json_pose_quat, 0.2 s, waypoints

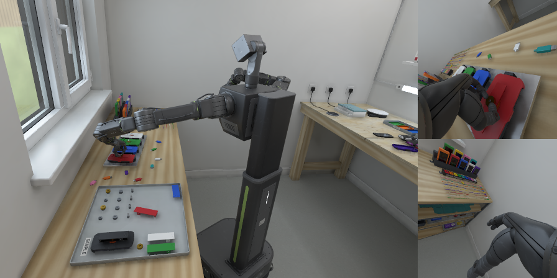R 481 -266 1083, 0 -1 -100, 100 0 0, 81, tips 13 -11 103, 20 90 104, 5 89 105, -8 34 55, -18 33 50. L 479 501 843, 0 -1 -100, -44 90 -1, 8, tips 19 -25 91, 15 -52 93, 5 -38 53, -9 -36 47, -18 -35 43. Base. Camera -701 952 1525, 66 -62 -42, -65 -75 8
{"right": {"position": [0.481, -0.266, 1.083], "rotation": [0.002, 0.706, 0.708, -0.003], "gripper": 0.081, "thumb": [0.013, -0.011, 0.103], "index": [0.020, 0.090, 0.104], "middle": [0.005, 0.089, 0.105], "ring": [-0.008, 0.034, 0.055], "little": [-0.018, 0.033, 0.050]}, "left": {"position": [0.479, 0.501, 0.843], "rotation": [0.001, -0.228, 0.974, -0.003], "gripper": 0.008, "thumb": [0.019, -0.025, 0.091], "index": [0.015, -0.052, 0.093], "middle": [0.005, -0.038, 0.053], "ring": [-0.009, -0.036, 0.047], "little": [-0.018, -0.035, 0.043]}, "base": [0.000, 0.000, 0.000]}

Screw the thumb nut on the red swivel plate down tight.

{"right": {"gripper": 0.080}, "left": {"rotation": [0.001, -0.223, 0.975, -0.003], "gripper": 0.000, "thumb": [0.017, -0.048, 0.075], "index": [0.020, -0.029, 0.075], "middle": [0.005, -0.038, 0.052]}}
